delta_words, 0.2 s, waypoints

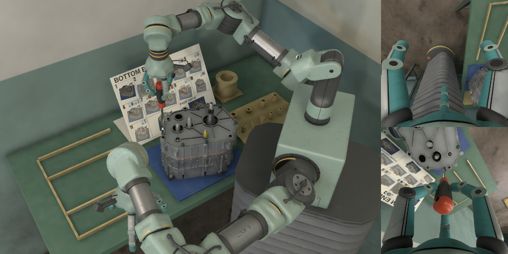R -93 924 1096, 0 100 1, -63 0 -78, 32, tips 0 -25 147, 19 10 145, -22 15 146. L -140 983 646, 0 100 1, -85 0 52, 142, tips 0 82 146, 71 -41 147, -71 -41 147. Base. Camera 1295, 0 70 71, 100 0 0

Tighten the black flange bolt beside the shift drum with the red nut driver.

R right 0 ccw 1 open 3t500498500i503502501m499500500 L right 0t500500500i500500500m500500500 B500500500
